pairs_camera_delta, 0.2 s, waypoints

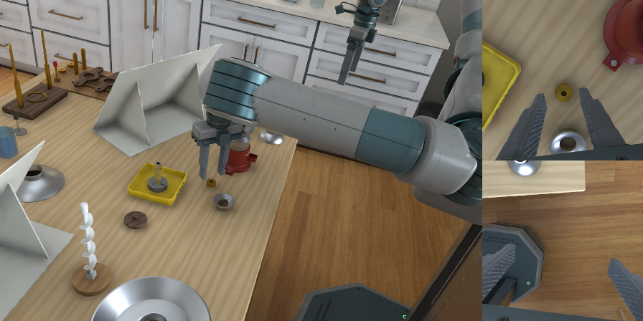R 352 -286 1383, -14 80 58, 45 -47 76, 128. L -83 33 1195, -14 79 59, 87 -19 46, 46. Base. Camera 791, 14 -80 -59

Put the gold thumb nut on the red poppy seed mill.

R: position x=+0 y=+0 z=+0 rotation rx=+0.1 ry=+0.0 rz=+0.0 | L: position x=-3 y=+19 z=+13 | base forward=+0 left=+0 turn_left=+0.0
